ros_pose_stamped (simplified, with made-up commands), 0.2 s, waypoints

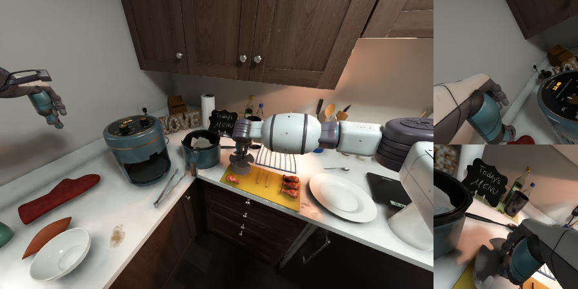R 761 -140 1019, -1 -1 -100, 91 -42 0, 15, tips 22 36 153, 34 70 154, 8 73 154. L 599 549 1330, 21 13 -97, -82 -51 -25, 49, tips 22 -23 153, 30 -93 154, 6 -93 154. Base. Head 0 36. Camera 139 -1 1546, 81 0 -59, 0 -100 0
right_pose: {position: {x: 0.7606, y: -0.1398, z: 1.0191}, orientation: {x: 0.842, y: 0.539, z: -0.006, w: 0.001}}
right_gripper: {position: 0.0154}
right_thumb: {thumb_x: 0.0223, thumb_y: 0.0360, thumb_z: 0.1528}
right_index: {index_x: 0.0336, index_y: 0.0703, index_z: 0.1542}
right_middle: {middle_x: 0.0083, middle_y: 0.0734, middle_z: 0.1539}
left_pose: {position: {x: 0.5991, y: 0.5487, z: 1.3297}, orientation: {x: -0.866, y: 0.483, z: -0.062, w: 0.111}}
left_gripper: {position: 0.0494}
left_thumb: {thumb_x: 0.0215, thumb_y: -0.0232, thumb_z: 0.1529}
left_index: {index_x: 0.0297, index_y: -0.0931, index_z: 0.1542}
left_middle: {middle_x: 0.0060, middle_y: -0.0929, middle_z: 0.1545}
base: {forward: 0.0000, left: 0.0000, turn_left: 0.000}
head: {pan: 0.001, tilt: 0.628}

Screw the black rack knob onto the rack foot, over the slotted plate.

right_pose: {position: {x: 0.7625, y: -0.1397, z: 1.0214}, orientation: {x: 0.806, y: 0.591, z: 0.000, w: 0.000}}
right_gripper: {position: 0.0002}
right_thumb: {thumb_x: 0.0251, thumb_y: 0.0635, thumb_z: 0.1430}
right_index: {index_x: 0.0310, index_y: 0.0562, index_z: 0.1490}
right_middle: {middle_x: 0.0078, middle_y: 0.0617, middle_z: 0.1482}
left_pose: {position: {x: 0.5992, y: 0.5495, z: 1.3300}, orientation: {x: -0.867, y: 0.483, z: -0.062, w: 0.111}}
left_gripper: {position: 0.0491}
left_thumb: {thumb_x: 0.0217, thumb_y: -0.0231, thumb_z: 0.1529}
left_index: {index_x: 0.0296, index_y: -0.0931, index_z: 0.1542}
left_middle: {middle_x: 0.0060, middle_y: -0.0930, middle_z: 0.1550}
base: {forward: 0.0000, left: 0.0001, turn_left: 0.000}
